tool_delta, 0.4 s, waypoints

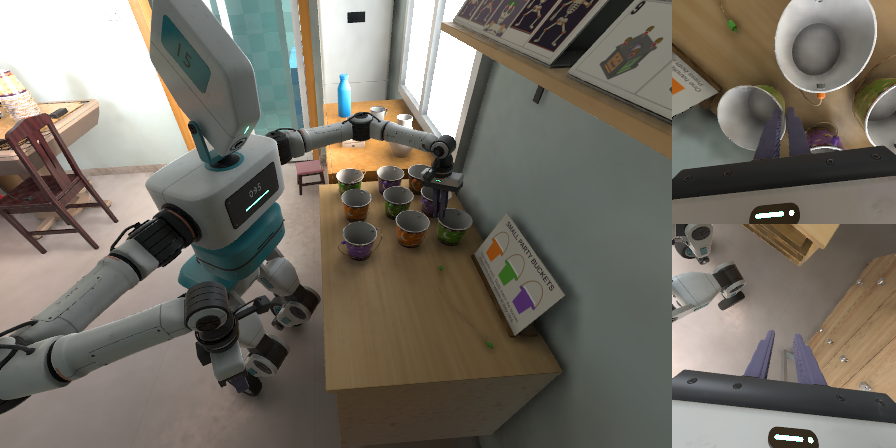R -230 662 259, -5 100 -3, 45 0 -89, 32. L 349 710 832, 12 99 -8, -80 15 59, 12. Base. Camera 799, -2 67 75, 100 4 0

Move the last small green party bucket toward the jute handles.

R500500500 L500499499500500500488 B500500500
